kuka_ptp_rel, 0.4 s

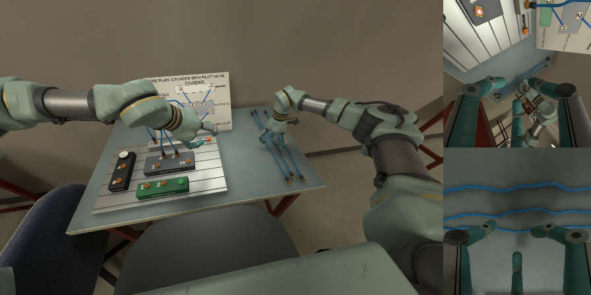R joints 84 46 -95 77 -121 95 34, 567 -346 41, 1 0 -100, -85 52 -1, 60, tips 0 -47 146, 29 17 136, -30 17 137. L joints 103 30 -93 126 -131 71 96, 468 -23 238, 41 -49 -77, 91 27 32, 44, tips 0 30 146, 26 -15 146, -26 -15 146. Torso joints 320. Base. Head -10 48. Camera 104 -15 573, 66 -12 -75, -17 -98 0

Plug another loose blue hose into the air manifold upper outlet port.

R: PTP_REL {A1 -3.44, A2 -0.93, A3 0.45, A4 -2.00, A5 -0.19, A6 -3.36, A7 0.64}
R: GRIP(32.2)
R: SET_thumb({thumb_x 0.0, thumb_y 15.7, thumb_z -12.2})
R: SET_index({index_x -6.5, index_y -4.2, index_z 0.5})
R: SET_middle({middle_x 6.7, middle_y -4.3, middle_z 0.7})
L: GRIP(44.6)
